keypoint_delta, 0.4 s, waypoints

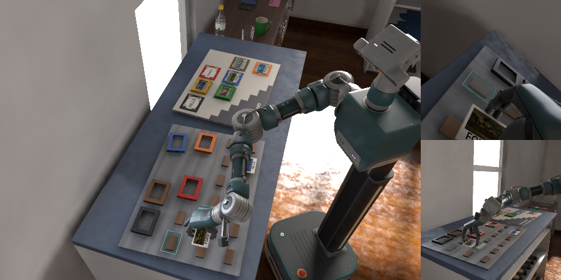R -17 1080 530, 0 100 1, -97 0 24, 49, tips 15 13 124, 24 76 125, 7 77 125, -10 42 56, -22 41 51. Base. Camera 1144, 1 75 66, 100 -1 0

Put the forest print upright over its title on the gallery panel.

R499491603490498504518500499t501516498i499491498m500492498r500501499l500500500 B500500500
